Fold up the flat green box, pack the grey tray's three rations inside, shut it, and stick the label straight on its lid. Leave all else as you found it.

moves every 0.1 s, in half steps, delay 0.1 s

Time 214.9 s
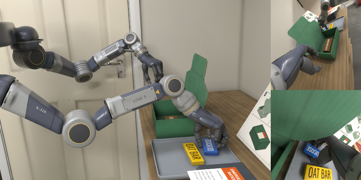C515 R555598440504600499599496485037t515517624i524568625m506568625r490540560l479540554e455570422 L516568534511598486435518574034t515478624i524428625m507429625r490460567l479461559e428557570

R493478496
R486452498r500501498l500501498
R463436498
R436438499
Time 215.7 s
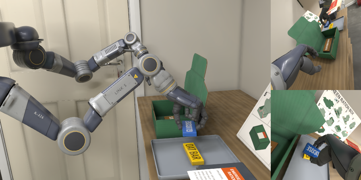C515 R537580441505600500599495485037t515517624i524568625m506569626r490542556l478541551e450576422 L516568534511598486435518574034t515478624i524428625m507429625r490460567l479461559e428557570

R466480565499494502500
R483490585499492502500
R495496596500490500500
R499498601500490500500
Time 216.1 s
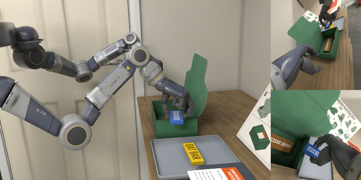C515 R531577457504600499599496490037t515517624i524568625m506569626r490542556l478541551e449575428 L516568534511598486435518574034t515478624i524428625m507429625r490460567l479461559e428557570

R501500602500490500500
R501500602502490501500
R501500602502490501500
R501500596501492498500
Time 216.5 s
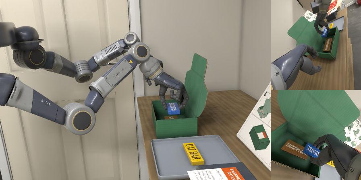C515 R531577480503600500600497498037t515517624i524568625m506569626r490542556l478541551e450569438 L516568534511598486435518574034t515478624i524428625m507429625r490460567l479461559e428557570

R499498558501496498500
hold
hold
hold
